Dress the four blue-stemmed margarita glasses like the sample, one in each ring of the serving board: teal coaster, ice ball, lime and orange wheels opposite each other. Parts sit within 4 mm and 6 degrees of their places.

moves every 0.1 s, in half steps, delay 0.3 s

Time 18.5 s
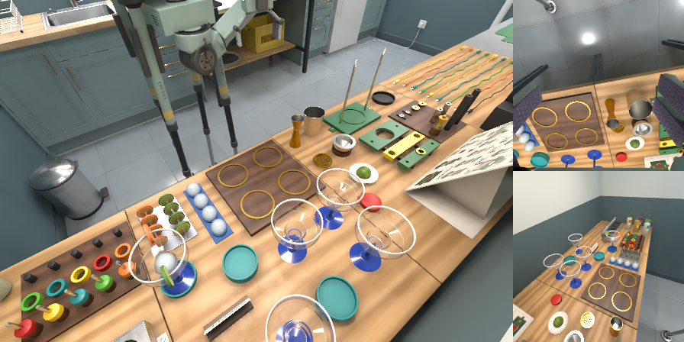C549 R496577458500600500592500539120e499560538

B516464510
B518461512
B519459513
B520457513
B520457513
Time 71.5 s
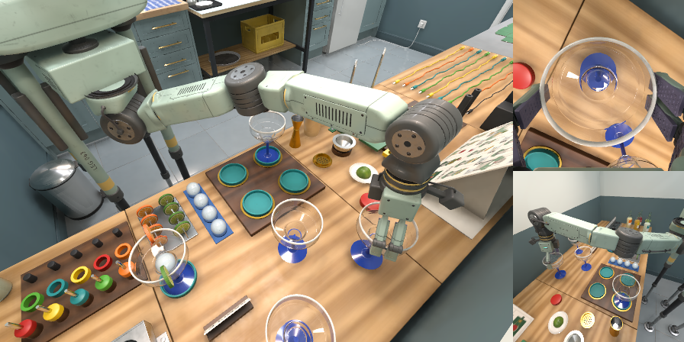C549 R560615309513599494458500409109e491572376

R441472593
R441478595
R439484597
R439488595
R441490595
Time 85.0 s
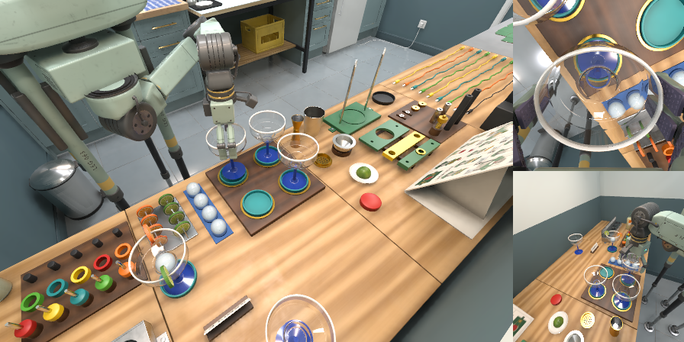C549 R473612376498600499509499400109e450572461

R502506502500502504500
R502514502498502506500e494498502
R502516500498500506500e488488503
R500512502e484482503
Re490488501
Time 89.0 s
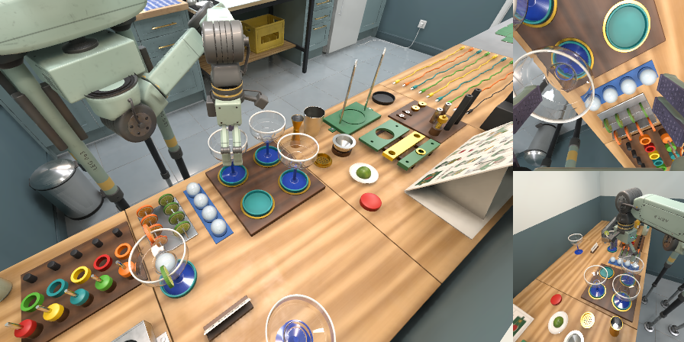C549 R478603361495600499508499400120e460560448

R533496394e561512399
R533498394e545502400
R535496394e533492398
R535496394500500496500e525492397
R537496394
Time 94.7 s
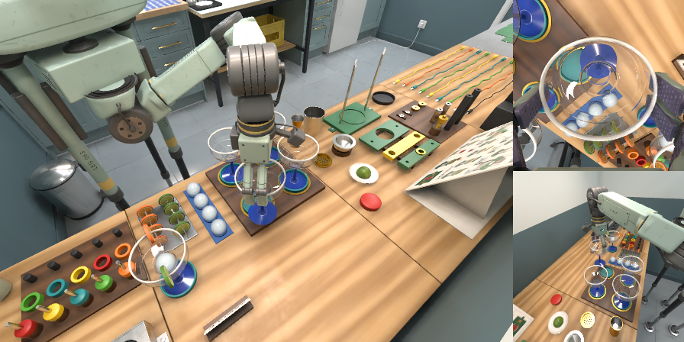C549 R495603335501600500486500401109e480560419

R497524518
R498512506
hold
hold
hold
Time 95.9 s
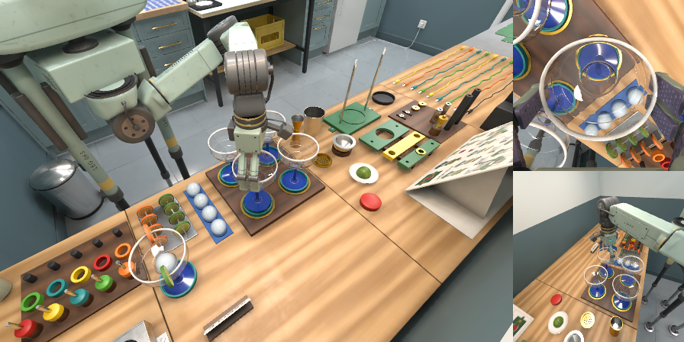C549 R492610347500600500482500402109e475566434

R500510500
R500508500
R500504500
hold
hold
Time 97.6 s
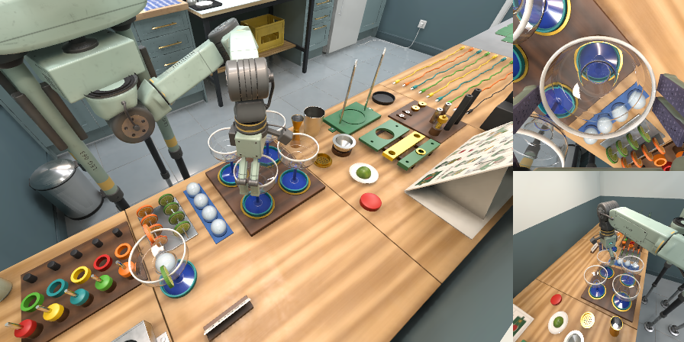C549 R493613347500600500482500402120e475567434

R500486500
R500496500
hold
R500500500500500500460
R498488498500502500460
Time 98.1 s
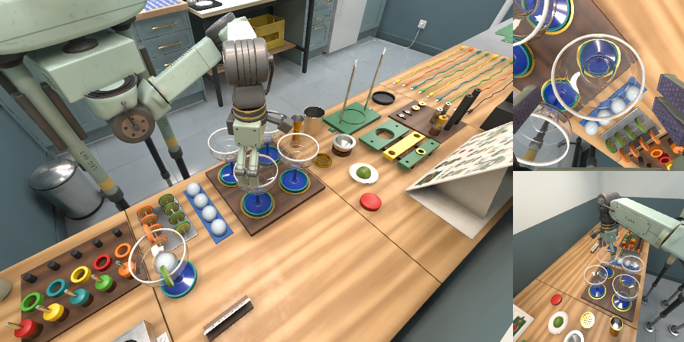C549 R492606347501600500482500402120e474564433

R494466496500504500460
R483456489500508500460
R469458480500516500460
R452476466500526502460
R440494457500534500468e520502463
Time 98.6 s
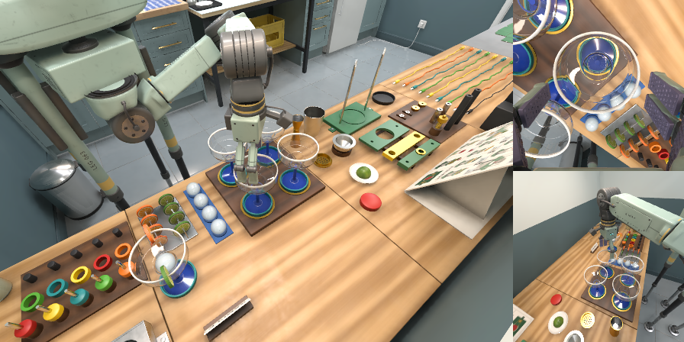C549 R492601346500600500480500402102e474562433

R434512453500538500500
R432522453500538500500
R436528457500536502500
R444532461500532502500
R461548472500522502500
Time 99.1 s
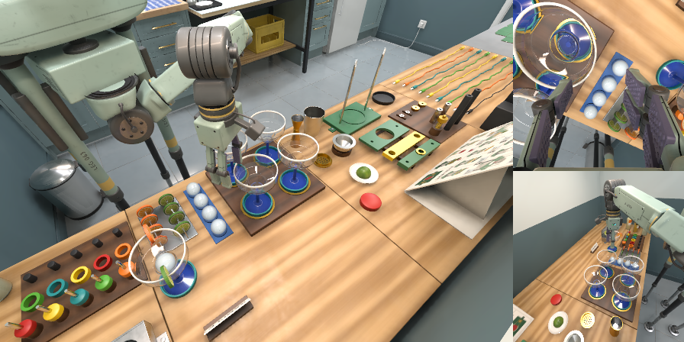C549 R479598337501600500458500409061e478560425

R477574483500514500500
R490594493
R496604498
R498598500
R500574500
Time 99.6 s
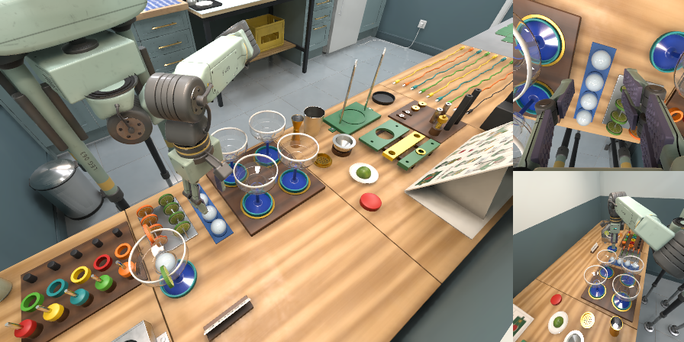C549 R467610329500600501437501422056e483563416

R500544500498500500500
R500518500
hold
hold
R500500500
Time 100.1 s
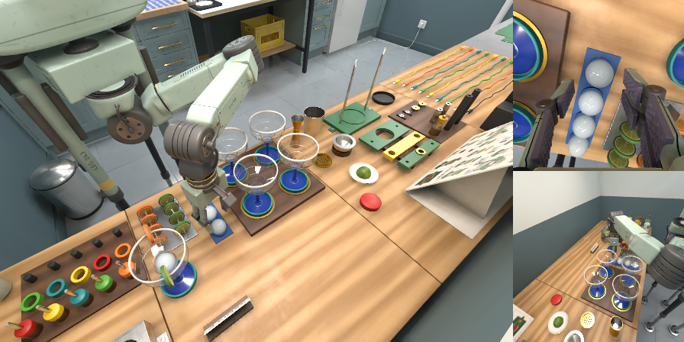C549 R466632328500600500436500423056e486572416

R498512500e504512498
R498524500
R498536498
R500540498
R500536500
R500528502
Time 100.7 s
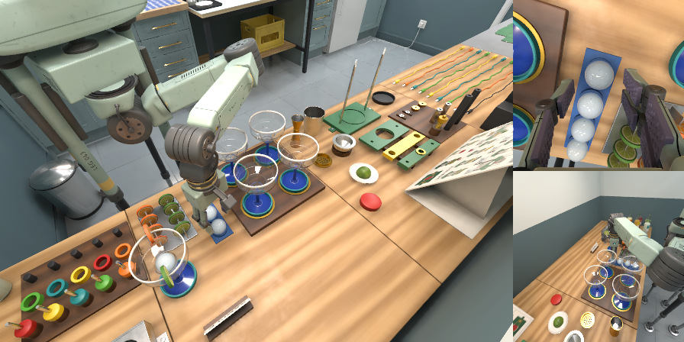C549 R466634328500600500436500423056e487574416

R500516500
hold
R500500500
hold
R500500500500500500482
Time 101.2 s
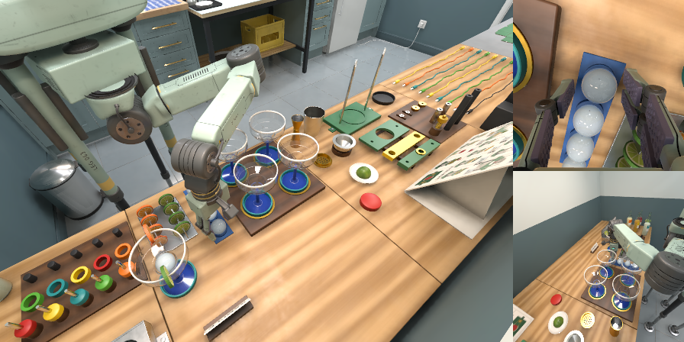C549 R466642328500600500436500423056e488578416

R500500500
hold
hold
hold
hold
R500500500500500500496
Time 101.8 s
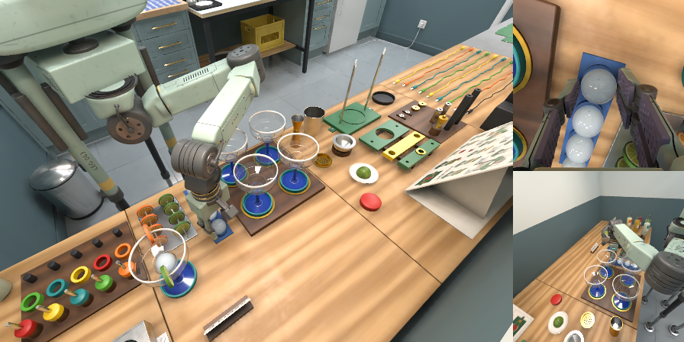C549 R466642328500600500436500423041e488578416

R500498500
R500494500
R500478500
R500460500
R500430500
R500404500
R500388500
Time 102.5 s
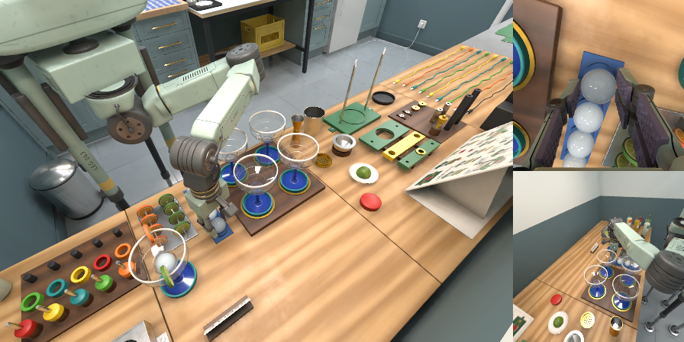C549 R466639328500600500436500423041e488577416

R504386502
R512388509500504500500e486466501
R523392517500508502500
R541406528502512502500
R556432537502514500500
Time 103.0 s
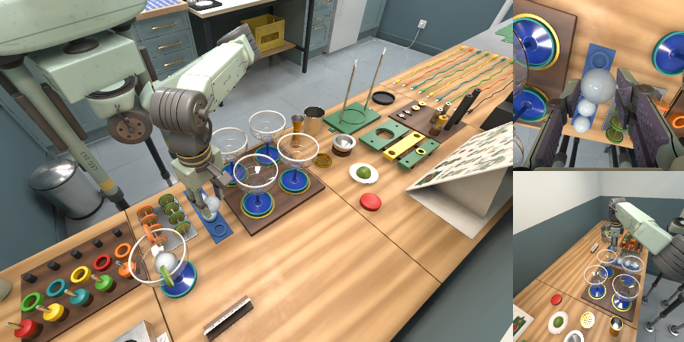C549 R466616328500600500436500423041e484566417

R575460548500520500500e484504541
R587484558500524500500e479504551
R585500556502522498500e478504547
R571512548502518498500e476498541
R546540530500512498500e486510533
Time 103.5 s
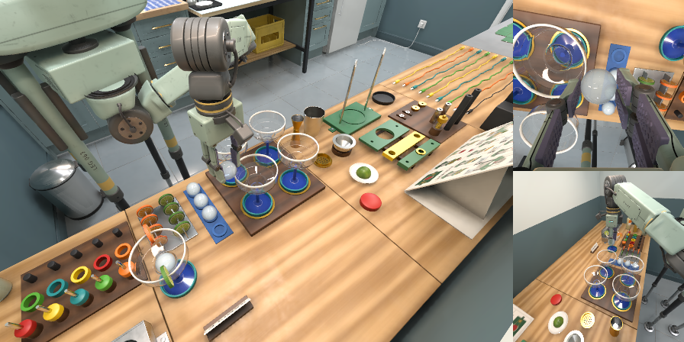C549 R480595338499600499426499433041e480563422

R523566515500506498500
R508578506
R502574502
R500558500
R500540500
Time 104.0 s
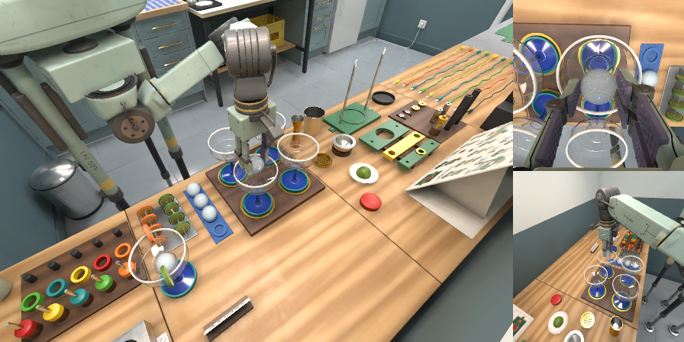C549 R493602347500600500419500442041e476566432

R500522500
hold
hold
hold
R500500500500500500510
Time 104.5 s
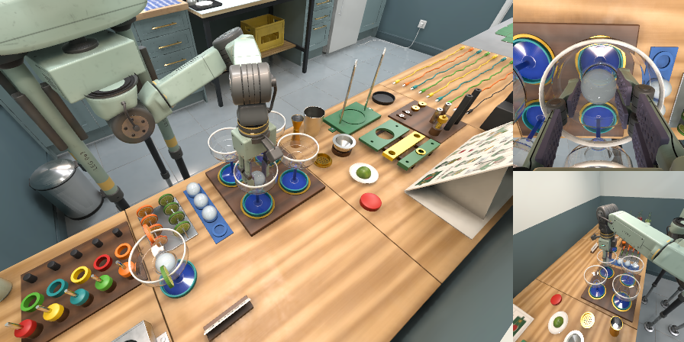C549 R493616347500600500419500442041e477573435

R500500500500500500505
hold
hold
hold
hold
R500476500
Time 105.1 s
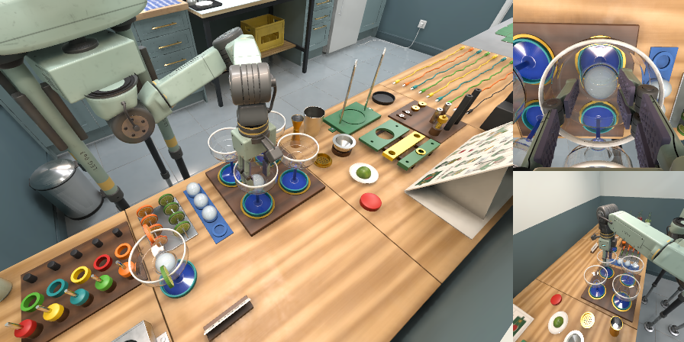C549 R493616347500600500419500442046e477573435

R500450498
R496428494
R489428485
R476448463
R465478442
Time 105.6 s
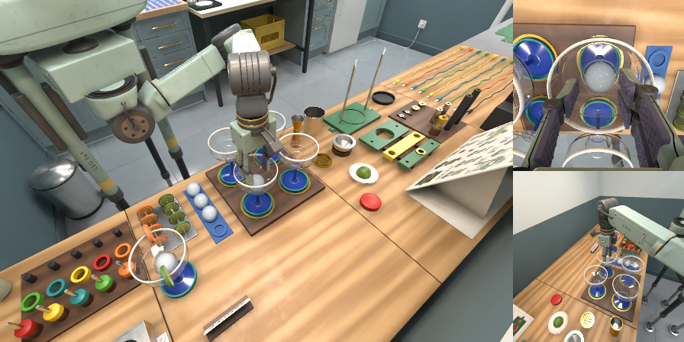C549 R493609347500600500419500442046e477570434

R452496422
R443504409
R439514403
R443526409
R454544424e522506427
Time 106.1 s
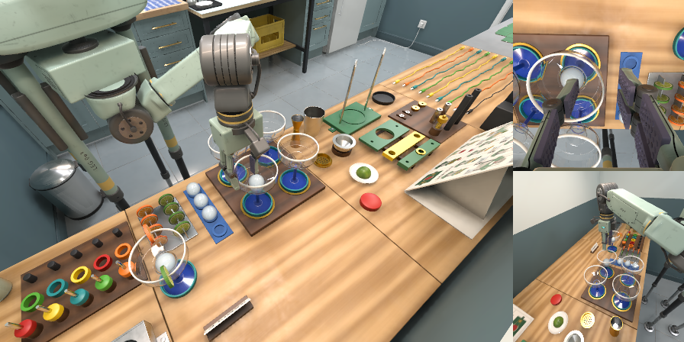C549 R485600333500600500419500442046e479561423

R463560440e533542436
R476566463e530552458
R489558483e519540481
R498536494
hold
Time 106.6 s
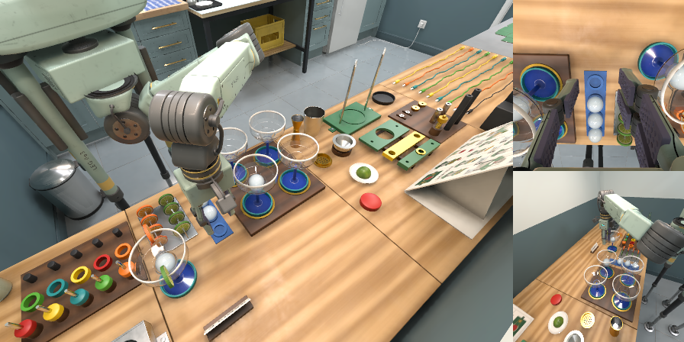C549 R473610313500600501419501442046e486561402

hold
hold
B496502500
B485506500
B471513500
B458519500
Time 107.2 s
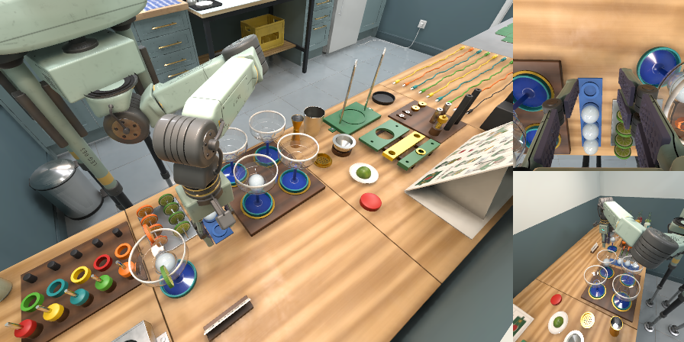C549 R472617311500600500419500442046e489566400

B451522500
B452521500
B458519500
B471513500
B487506500
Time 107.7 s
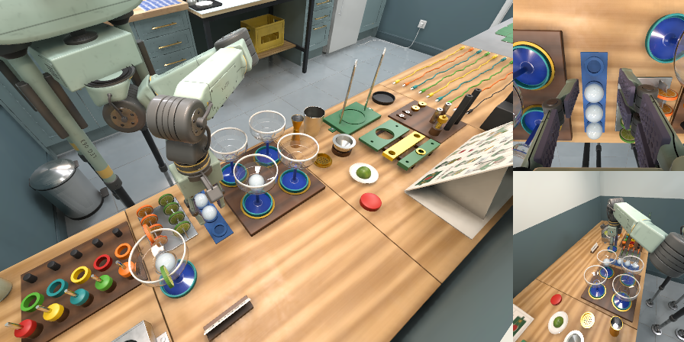C549 R465617327500600500419500442046e481566415

hold
R500504496
hold
hold
hold
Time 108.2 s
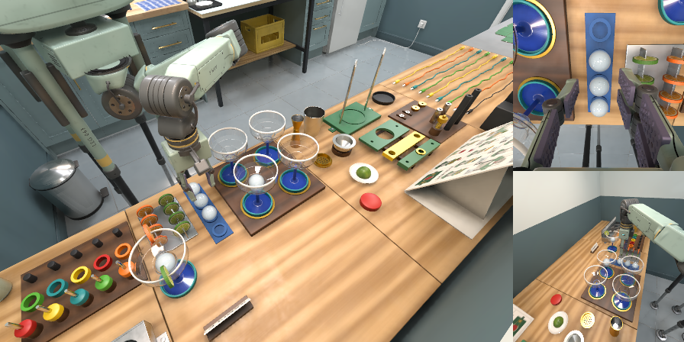C549 R458617340500600500419500442046e475566428

hold
R500514500500500500510
R500530500
R500550500
R500562500
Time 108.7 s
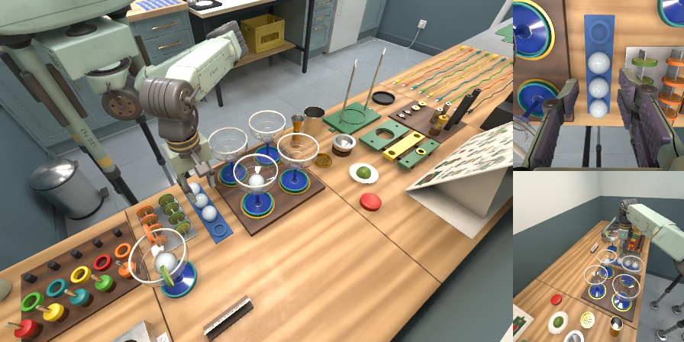C549 R458617339500600500419500442046e475566428

R502556500
R502542500
R500520500
hold
hold
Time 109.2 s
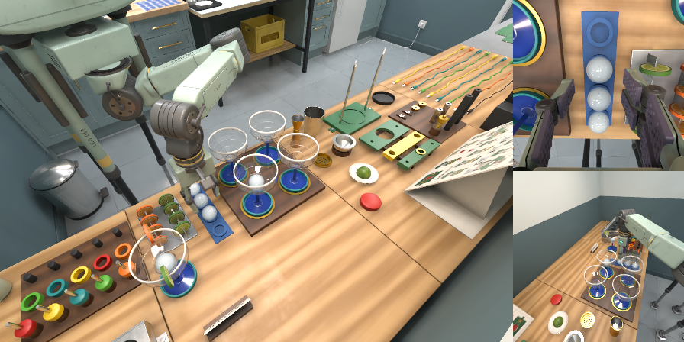C549 R458629340500600500419500442056e477571428

hold
R500512500
R498526498
R498540498
R500542500
R500538502
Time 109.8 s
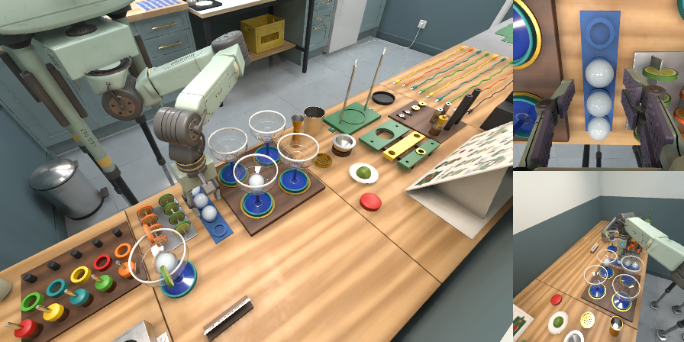C549 R458632340500600500419500442056e477573428

R500526500
R500516500
hold
R500500500
hold
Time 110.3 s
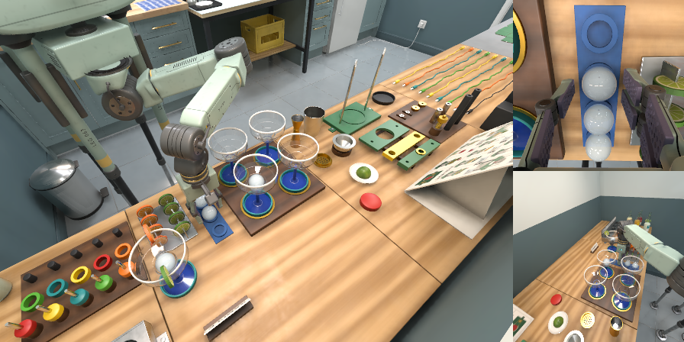C549 R458642339500600500419500442056e478577428

hold
hold
R500500500500500500483
hold
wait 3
R500500500500500500496
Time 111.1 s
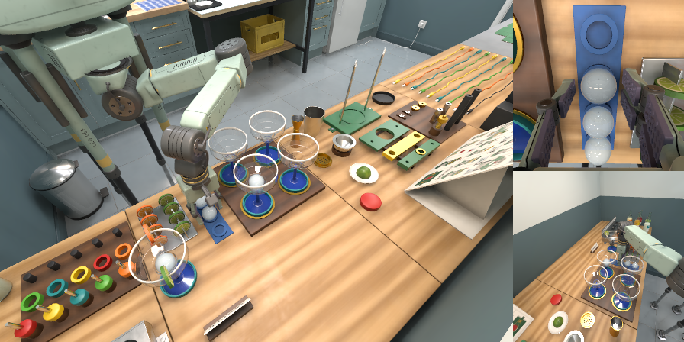C549 R458642339500600500419500442051e478577427

hold
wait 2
R500498500
R500486500
R500470500
R502444500
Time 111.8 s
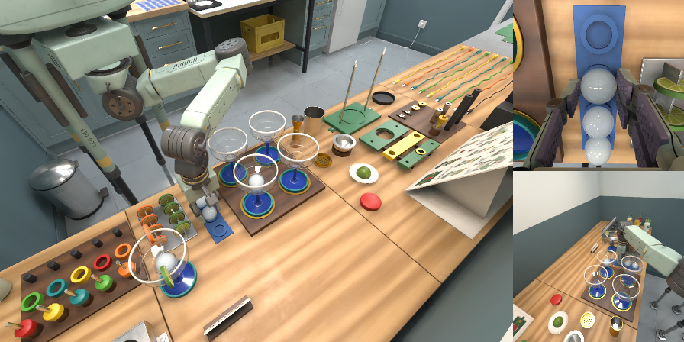C549 R458642339500600500419500442041e478577427

R502416500
R504396502
R506388504e486458503
R518390509
R533392514
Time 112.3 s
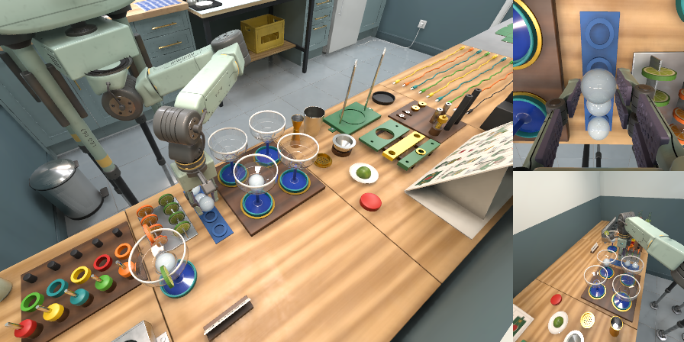C549 R458628339500600500419500442041e477572428

R551402521
R570416529
R588434536
R596454541
R600464545
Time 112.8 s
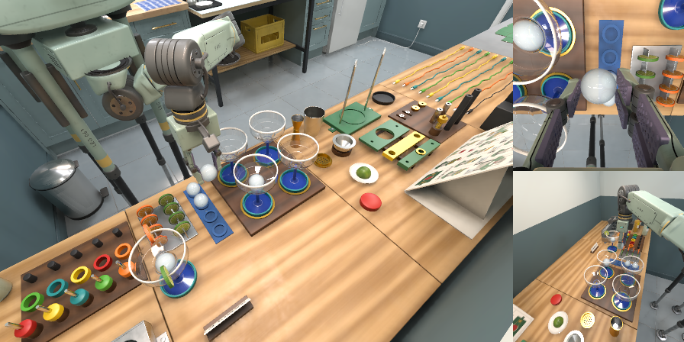C549 R465603342500600500419500442041e473562431

R604466545
R604468543
R604468545
R600474543
R592488539
